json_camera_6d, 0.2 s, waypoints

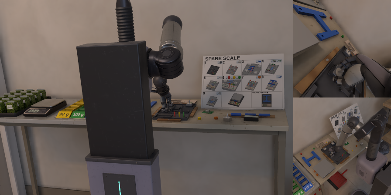R 100 60 1830, 8 96 25, 33 -26 91, 25, tips 13 20 104, 20 57 105, 6 58 105, -8 36 47. Base. Camera 550, -8 -96 -25
{"arm": {"position": [0.100, 0.060, 1.830], "rotation": [-0.940, -0.009, 0.340, 0.330, -0.265, 0.906], "gripper": 0.025, "thumb": [0.013, 0.020, 0.104], "index": [0.020, 0.057, 0.105], "middle": [0.006, 0.058, 0.105], "ring": [-0.008, 0.036, 0.047]}, "base": [0.000, 0.000, 0.000]}

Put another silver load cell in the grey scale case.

{"arm": {"position": [0.100, 0.061, 1.831], "rotation": [-0.940, -0.009, 0.340, 0.331, -0.265, 0.906], "gripper": 0.010, "thumb": [0.013, 0.024, 0.103], "index": [0.020, 0.055, 0.104], "middle": [0.006, 0.056, 0.104], "ring": [-0.008, 0.036, 0.046]}, "base": [0.000, 0.000, 0.000]}
